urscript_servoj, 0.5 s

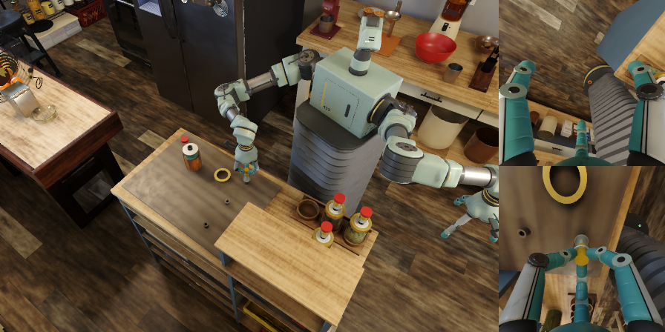R joints 69 32 -70 110 123 -130 -49, 458 -131 103, 0 1 -100, -98 19 0, 16, tips 0 -17 146, 14 8 146, -14 8 146. L joints 116 20 77 114 -82 -101 60, 163 586 281, 0 0 -100, 96 -27 0, 142, tips 0 82 147, 71 -41 147, -71 -41 147. Torso joints 382. Base. Camera 990 540 1221, -39 -48 -79, -76 64 -1
servoj([1.2118, 0.5560, -1.2234, 1.9197, 2.1468, -2.2670, -0.8515]) # right
rq_move(226) # right
set_thumb([0.000, -0.017, 0.146]) # right
set_index([0.014, 0.008, 0.146]) # right
set_middle([-0.014, 0.008, 0.146]) # right
servoj([2.0168, 0.3558, 1.3383, 1.9822, -1.4280, -1.7693, 1.0528]) # left
rq_move(0) # left
set_thumb([0.000, 0.082, 0.147]) # left
set_index([0.071, -0.041, 0.147]) # left
set_middle([-0.071, -0.041, 0.147]) # left
set_torso([0.382])
set_base([0.000, 0.000, 0.0000])

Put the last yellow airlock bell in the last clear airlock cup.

rq_move(214) # right
set_thumb([0.000, -0.020, 0.146]) # right
set_index([0.016, 0.009, 0.146]) # right
set_middle([-0.016, 0.009, 0.146]) # right
set_base([0.000, 0.000, -0.0005])
